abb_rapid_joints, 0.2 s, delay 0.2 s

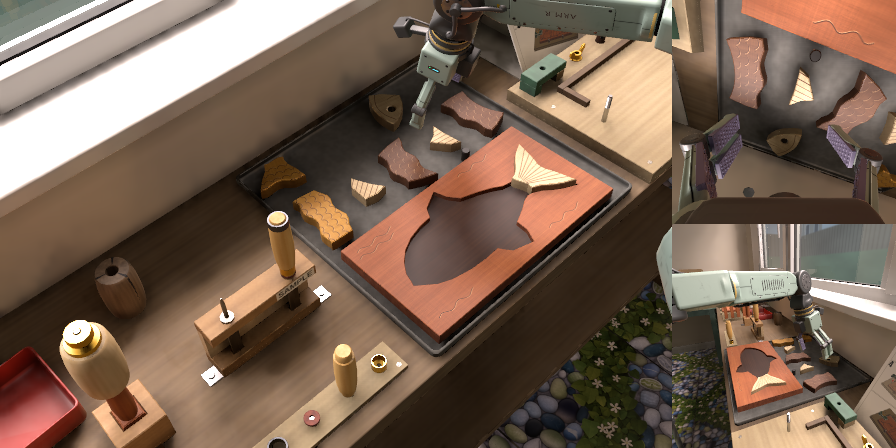R joints 40 107 -92 92 -85 76 10, 831 78 88, 27 4 -96, -66 73 -16, 104. Torso joints 548. Base. Camera -25 446 876, 63 -14 -76, -29 -95 -7
MoveAbsJ [39.6,107.0,-92.2,91.9,-84.5,76.0,10.3], vmax, fine, tool0;
g_MoveTo 104.4;
Set_torso [548.1];
Set_base [0.0,0.0,0.0];

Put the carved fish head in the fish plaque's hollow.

MoveAbsJ [24.9,102.7,-95.9,66.6,-76.2,89.7,-12.5], vmax, fine, tool0;
Set_base [-0.2,0.0,0.0];
